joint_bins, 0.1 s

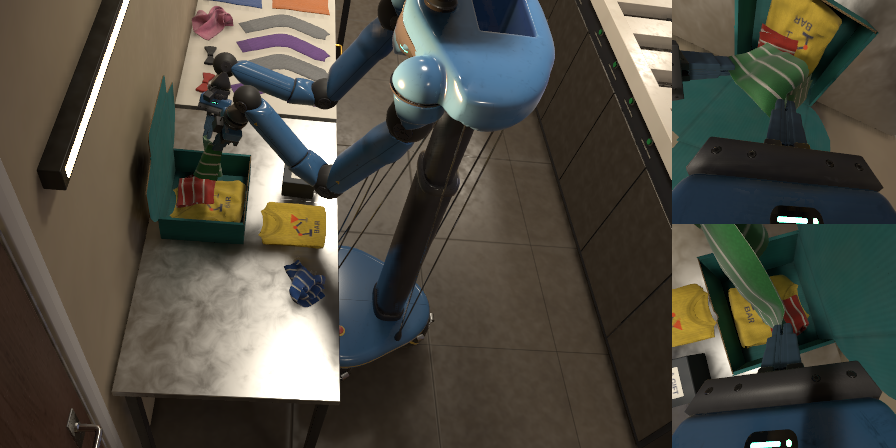R joints 2 21 87 32 -95 101, 605 -115 233, 20 53 -82, 98 -15 14, 2. L joints -24 21 109 -4 -108 35, 557 15 320, 37 -9 -92, -18 97 -17, 2. Torso joints 813. Base. Camera 396 1305 1653, -11 -61 -79, -99 1 13

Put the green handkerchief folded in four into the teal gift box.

127 130 122 131 131 128 0 131 129 126 132 128 140 0 128 128 128 128
